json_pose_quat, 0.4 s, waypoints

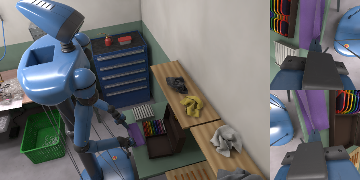R 293 -105 39, 48 31 -82, 87 0 50, 2. L 272 97 37, 46 -35 -81, -87 0 -49, 2. Base. Camera 201 -1064 1463, 12 75 -66, 97 -24 -9
{"right": {"position": [0.293, -0.105, 0.039], "rotation": [0.073, 0.646, 0.703, 0.289], "gripper": 0.002}, "left": {"position": [0.272, 0.097, 0.037], "rotation": [0.054, -0.639, 0.707, -0.300], "gripper": 0.002}, "base": [0.000, 0.000, 0.000]}

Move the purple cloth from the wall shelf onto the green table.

{"right": {"position": [0.289, -0.104, 0.030], "rotation": [0.087, 0.641, 0.702, 0.298], "gripper": 0.000}, "left": {"position": [0.268, 0.096, 0.029], "rotation": [0.071, -0.636, 0.704, -0.309], "gripper": 0.001}}
